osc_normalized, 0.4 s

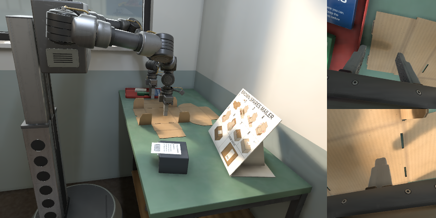R 529 -3 888, 0 0 -100, 1 -100 0, 0. L 509 302 890, 0 -6 -100, 1 -100 6, 60. Base. Camera 203 -1137 1407, 24 89 -38, 97 -24 6

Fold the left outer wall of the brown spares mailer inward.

[0.009, 0.004, -0.066, 0.000, 0.000, 0.000, 1.00, 0.007, -0.006, -0.083, 0.000, 0.000, 0.000, -0.09, 0.000, 0.000, 0.000]
